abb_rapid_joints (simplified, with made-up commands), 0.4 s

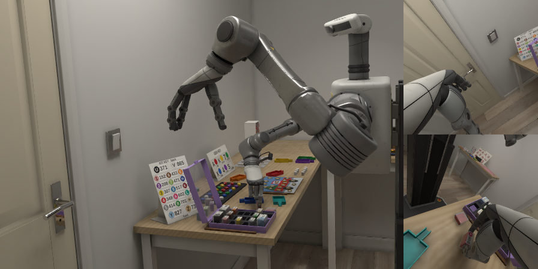R joints 43 63 -62 122 97 -60 -57, 451 -189 34, 0 0 -100, -38 93 0, 17, tips 15 27 134, 17 74 135, 7 47 77, -11 43 69. L joints -17 85 62 129 96 -96 32, 394 515 455, 0 0 -100, -100 0 0, 104, tips 9 10 133, 25 -112 135, 7 -113 135, -11 -113 131. Torso joints 744. Base. Camera -41 1554 609, 38 -91 -16, -93 -37 -6
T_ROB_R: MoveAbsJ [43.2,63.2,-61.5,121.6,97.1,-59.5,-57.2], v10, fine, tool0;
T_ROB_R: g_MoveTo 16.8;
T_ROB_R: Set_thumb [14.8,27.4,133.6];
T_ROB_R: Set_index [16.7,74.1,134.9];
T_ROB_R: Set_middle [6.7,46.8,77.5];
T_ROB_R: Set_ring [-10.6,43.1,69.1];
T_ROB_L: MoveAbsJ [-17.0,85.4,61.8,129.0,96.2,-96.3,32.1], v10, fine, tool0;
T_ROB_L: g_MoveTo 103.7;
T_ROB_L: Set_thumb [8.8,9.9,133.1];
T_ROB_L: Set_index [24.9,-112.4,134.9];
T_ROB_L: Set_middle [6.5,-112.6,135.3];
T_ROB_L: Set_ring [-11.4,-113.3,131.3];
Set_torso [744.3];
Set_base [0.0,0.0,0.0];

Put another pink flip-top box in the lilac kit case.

T_ROB_R: MoveAbsJ [45.1,64.7,-61.2,123.3,99.0,-59.8,-55.9], v60, fine, tool0;
T_ROB_R: g_MoveTo 1.8;
T_ROB_R: Set_thumb [15.8,39.4,131.8];
T_ROB_R: Set_index [17.7,62.1,132.9];
T_ROB_R: Set_middle [6.7,46.8,73.4];
T_ROB_R: Set_ring [-10.5,43.2,64.5];
T_ROB_L: MoveAbsJ [-17.0,85.3,61.8,129.0,96.2,-96.3,32.1], v10, fine, tool0;
Set_base [-0.1,0.2,0.0];
